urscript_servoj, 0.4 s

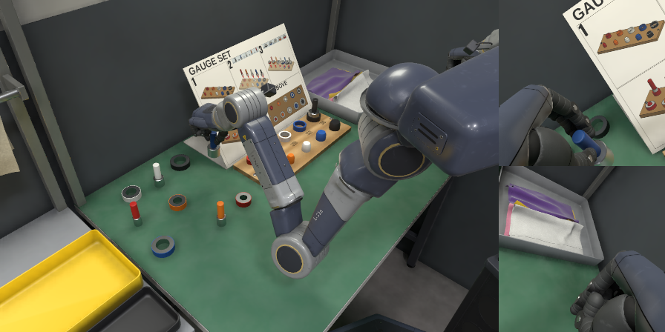R joints -11 37 40 122 -4 -113 -31, 450 -298 1032, 9 0 -100, 100 -4 9, 0, tips 21 44 80, 17 48 124, 6 43 74, -10 40 66, -22 39 60. L joints 64 28 -35 115 21 -86 11, 476 398 1003, 25 -3 -97, -89 -41 -21, 9, tips 15 -34 124, 24 -58 125, 6 -58 125, -10 -42 56, -22 -41 51. Torso joints 604. Base. Camera -311 602 1602, 71 -27 -65, -36 -93 0
servoj([-0.1976, 0.6415, 0.6981, 2.1313, -0.0713, -1.9669, -0.5425]) # right
rq_move(255) # right
set_thumb([0.021, 0.044, 0.080]) # right
set_index([0.017, 0.048, 0.124]) # right
set_middle([0.006, 0.043, 0.074]) # right
set_ring([-0.010, 0.040, 0.066]) # right
set_little([-0.022, 0.039, 0.060]) # right
servoj([1.1120, 0.4827, -0.6159, 2.0029, 0.3710, -1.4974, 0.1907]) # left
rq_move(232) # left
set_thumb([0.015, -0.034, 0.124]) # left
set_index([0.024, -0.058, 0.125]) # left
set_middle([0.006, -0.058, 0.125]) # left
set_ring([-0.010, -0.042, 0.056]) # left
set_little([-0.022, -0.041, 0.051]) # left
set_torso([0.604])
set_base([0.000, 0.000, 0.0000])

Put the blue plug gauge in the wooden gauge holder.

servoj([-0.1969, 0.6419, 0.6983, 2.1321, -0.0709, -1.9678, -0.5431]) # right
set_thumb([0.021, 0.044, 0.081]) # right
set_index([0.017, 0.047, 0.124]) # right
set_little([-0.023, 0.039, 0.060]) # right
servoj([0.9430, 0.4872, -0.6869, 2.0067, 0.3217, -1.4972, 0.2743]) # left
rq_move(255) # left
set_thumb([0.017, -0.046, 0.119]) # left
set_index([0.022, -0.051, 0.122]) # left
set_middle([0.006, -0.052, 0.122]) # left
set_ring([-0.010, -0.043, 0.056]) # left
set_little([-0.021, -0.041, 0.051]) # left
set_base([0.000, 0.000, -0.0001])
